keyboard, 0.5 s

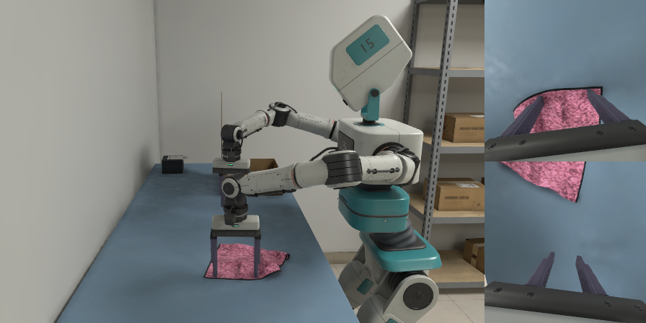R -36 519 1477, 0 100 0, -99 0 14, 52. L -16 597 1114, 0 100 1, -100 0 1, 105. Base. Camera 611, 0 24 97, 100 0 0

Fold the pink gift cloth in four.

R> d1 s2 L> r1 s3
